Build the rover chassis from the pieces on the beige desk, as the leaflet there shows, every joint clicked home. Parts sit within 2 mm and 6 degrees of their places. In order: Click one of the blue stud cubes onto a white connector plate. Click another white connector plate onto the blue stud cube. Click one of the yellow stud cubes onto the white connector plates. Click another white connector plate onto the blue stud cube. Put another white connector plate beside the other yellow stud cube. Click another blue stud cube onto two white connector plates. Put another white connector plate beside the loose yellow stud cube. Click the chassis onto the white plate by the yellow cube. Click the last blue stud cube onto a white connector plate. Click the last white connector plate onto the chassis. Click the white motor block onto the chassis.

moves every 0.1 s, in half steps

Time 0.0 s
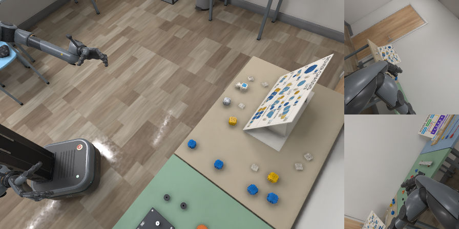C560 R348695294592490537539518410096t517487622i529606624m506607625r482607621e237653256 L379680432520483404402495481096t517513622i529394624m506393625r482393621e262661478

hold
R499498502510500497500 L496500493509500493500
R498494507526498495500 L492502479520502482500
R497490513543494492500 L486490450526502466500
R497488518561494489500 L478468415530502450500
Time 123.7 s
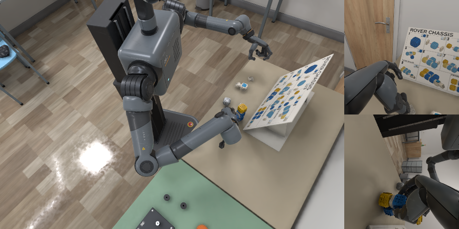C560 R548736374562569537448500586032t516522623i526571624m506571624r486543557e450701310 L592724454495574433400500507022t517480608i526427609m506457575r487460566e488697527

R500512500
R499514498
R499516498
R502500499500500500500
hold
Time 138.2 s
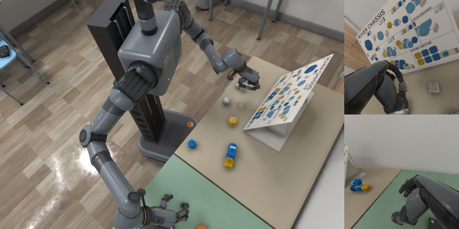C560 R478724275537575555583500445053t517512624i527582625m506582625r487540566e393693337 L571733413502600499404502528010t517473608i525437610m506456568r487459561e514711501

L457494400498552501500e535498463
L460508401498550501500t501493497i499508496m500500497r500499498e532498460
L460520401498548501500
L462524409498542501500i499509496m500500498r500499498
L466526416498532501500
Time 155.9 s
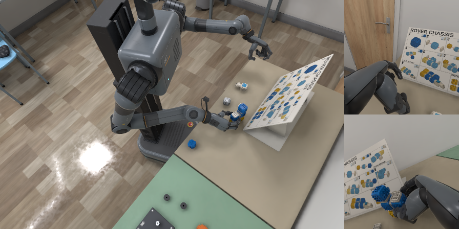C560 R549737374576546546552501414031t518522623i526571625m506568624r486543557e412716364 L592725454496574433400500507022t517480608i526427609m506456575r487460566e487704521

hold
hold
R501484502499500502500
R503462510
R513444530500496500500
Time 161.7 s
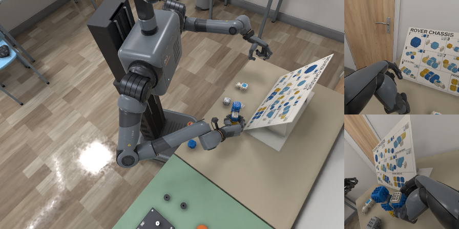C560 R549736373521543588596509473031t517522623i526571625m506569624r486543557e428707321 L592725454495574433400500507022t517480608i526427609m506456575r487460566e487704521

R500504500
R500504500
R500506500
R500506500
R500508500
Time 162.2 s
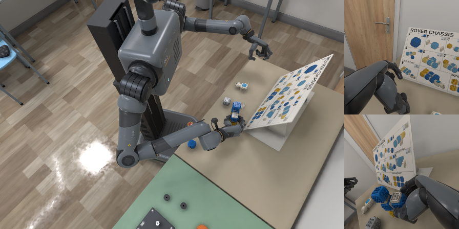C560 R550737373521543588596508473031t517522623i526571625m506569624r486543557e428707321 L592725454495574433400500507022t517480608i526427609m506456575r487460566e487704521

R500510500
R500512500
R500512500
R500514500
R498516501
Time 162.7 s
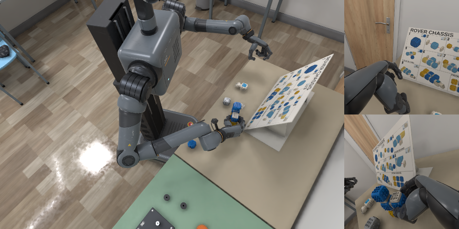C560 R550738373521543588596508473031t519522623i526571625m506569624r486543557e428707321 L592725454496574433400500507022t517480608i526427609m506456575r487460566e487704521

R498518501
R498520501
R500500500501500502500
hold
Rm500485494
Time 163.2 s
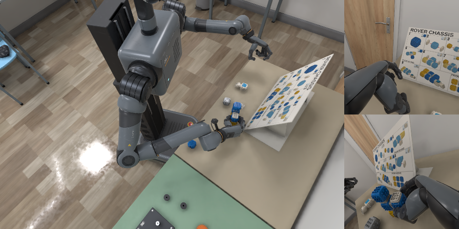C560 R550738373521543588596508473031t518522623i526571625m506569624r486543557e428707321 L592725454495574433400500507022t517480608i526427609m506456575r487460566e487704521

hold
hold
hold
hold
hold
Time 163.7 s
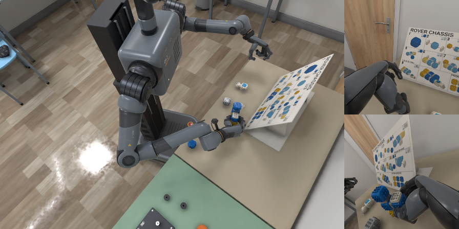C560 R550738373521543588596508473031t518522623i526571625m506569624r486543557e428707321 L592725454496574433400500507022t517480608i526427609m506456575r487460566e487704521

R496482495
R496462485501502502500
R494460456500516500500
R488468427500532500500
R485478409500546500500
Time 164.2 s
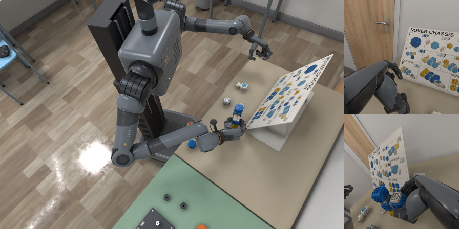C560 R549730363531543585592509461031t518522623i526571625m506569624r486543557e421706323 L592725454495574433400500507022t517480608i526427609m506456575r487460566e487704521

R483486403499556498500
R483494403499562498500
R485496402499564498500t505533489m500484494
R484502401500564500500
R484510401500560500500e523526618
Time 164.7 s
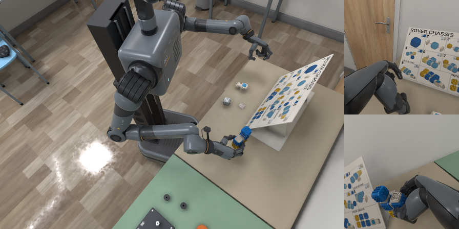C560 R546729335572543555557508418031t519522623i526571625m506569624r486543557e412715357 L592725454495574433400500507022t517480608i526427609m506456575r487460566e487704521

R487516410500550500500e519514561
R491520424498538501500e514508519
R494524450498520501500e505502496
R498526478e499498488
R500518494499502498500e498498492
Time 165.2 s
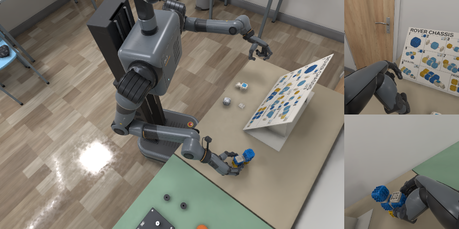C560 R544735317584544532533508406031t519522624i526571625m506568624r486543557e414717362 L592725454495574433400500507022t517480608i526427609m506456575r487460566e487704521

hold
hold
hold
hold
R500502500
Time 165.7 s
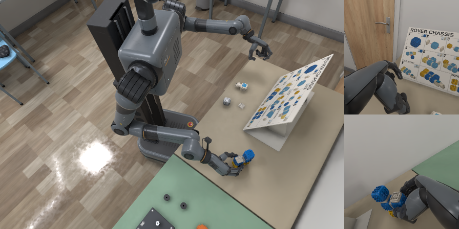C560 R544735317584544532532507406031t519522624i526571625m506568624r486543557e414717362 L592725454495574433400500507022t517480608i526427609m506456575r487460566e487704521

R500504500
R500506500499500498500
R500506500
R500506500
R500506500
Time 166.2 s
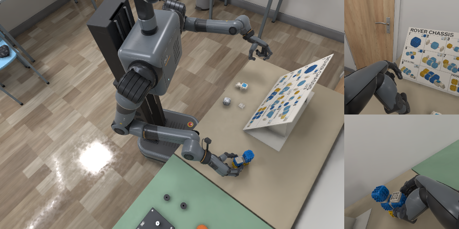C560 R544737317584543532532507406031t519522624i526571625m506568624r486543557e415717363 L592725454495574433400500507022t517480608i526427609m506456575r487460566e487704521

R500506500e495498491
R498508501e494498487
R498508501e496498493
R500500500
hold
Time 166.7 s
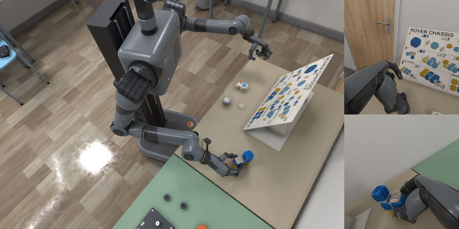C560 R544738317585543532532507406031t519522624i526571625m506568624r486543557e414716361 L592725454496574433400500507022t517480608i526427609m506456575r487460566e487704521

hold
hold
hold
hold
R500500500
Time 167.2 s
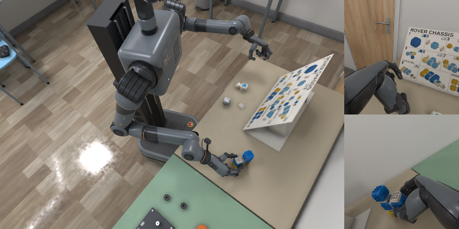C560 R544738317584543532532507406031t519522624i526571625m506568624r486543557e414716361 L592725454495574433400500507022t517480608i526427609m506456575r487460566e487704521

Rt503532489i498483495m500486494
Rt501516496i499492498m500493497
Rt500499500i500500501m500499500
Ri500501500m500501500
Rt500499500i500501500m500501500
